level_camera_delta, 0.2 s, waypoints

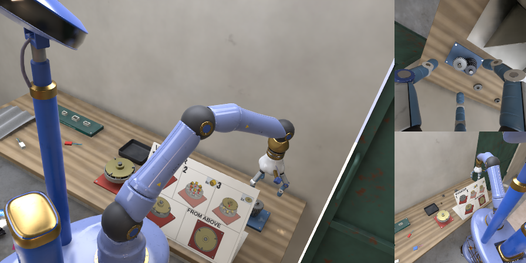R 362 930 983, 0 100 0, -88 0 47, 94, tips 0 -55 146, 48 28 146, -48 28 147. Base. Camera 1130, 7 59 81, 99 -12 0

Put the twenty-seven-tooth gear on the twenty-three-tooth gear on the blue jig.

done
